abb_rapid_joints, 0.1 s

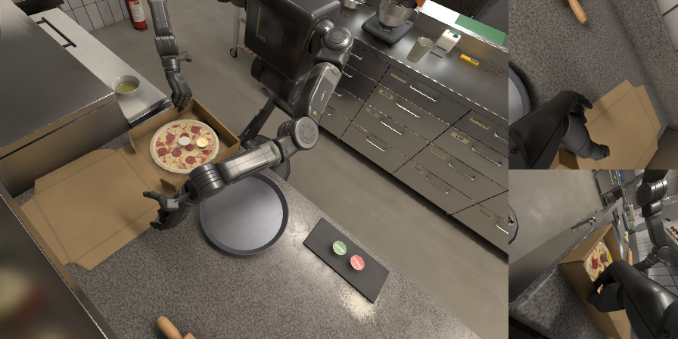R joints 90 55 -111 117 82 -25 -45, 428 -118 46, 47 7 -88, -14 99 0, 0, tips 16 41 124, 16 53 126, 6 44 63, -10 42 57, -22 42 51. L joints 68 24 -49 44 67 -58 103, 735 203 96, 43 -81 -40, -35 -56 76, 54, tips 15 0 124, 15 -94 125, 6 -44 74, -10 -40 66, -21 -39 60. Torso joints 338. Base. Camera 756 532 765, -43 -30 -85, -71 69 12
T_ROB_R: MoveAbsJ [89.8,54.5,-111.2,116.5,81.9,-25.2,-45.4], vmax, fine, tool0;
T_ROB_R: g_MoveTo 0.0;
T_ROB_R: Set_thumb [15.5,40.9,124.1];
T_ROB_R: Set_index [16.3,53.2,125.9];
T_ROB_R: Set_middle [6.0,44.4,63.1];
T_ROB_R: Set_ring [-10.1,41.7,56.7];
T_ROB_R: Set_little [-21.9,41.7,51.1];
T_ROB_L: MoveAbsJ [67.8,23.9,-49.0,44.4,66.8,-57.5,103.3], vmax, fine, tool0;
T_ROB_L: g_MoveTo 54.4;
T_ROB_L: Set_thumb [15.4,0.4,124.3];
T_ROB_L: Set_index [15.0,-94.2,125.0];
T_ROB_L: Set_middle [5.9,-43.8,74.4];
T_ROB_L: Set_ring [-9.6,-40.3,66.3];
T_ROB_L: Set_little [-21.4,-39.0,59.8];
Set_torso [338.2];
Set_base [0.0,0.0,0.0];

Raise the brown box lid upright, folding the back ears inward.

T_ROB_R: MoveAbsJ [91.1,54.7,-112.3,113.9,91.2,-24.7,-55.9], vmax, fine, tool0;
T_ROB_R: g_MoveTo 0.4;
T_ROB_R: Set_thumb [16.5,58.3,117.4];
T_ROB_R: Set_index [19.6,34.5,118.6];
T_ROB_R: Set_middle [6.0,44.8,62.3];
T_ROB_R: Set_ring [-10.6,42.2,56.3];
T_ROB_R: Set_little [-21.6,42.1,50.7];
T_ROB_L: MoveAbsJ [67.9,23.9,-49.0,44.5,66.8,-57.6,103.4], vmax, fine, tool0;
T_ROB_L: g_MoveTo 54.2;
T_ROB_L: Set_thumb [15.3,0.5,124.3];
T_ROB_L: Set_index [14.9,-93.9,125.0];
T_ROB_L: Set_middle [5.9,-43.9,74.5];
T_ROB_L: Set_ring [-9.6,-40.3,66.4];
T_ROB_L: Set_little [-21.1,-39.0,60.3];
Set_base [0.0,-0.2,0.0];
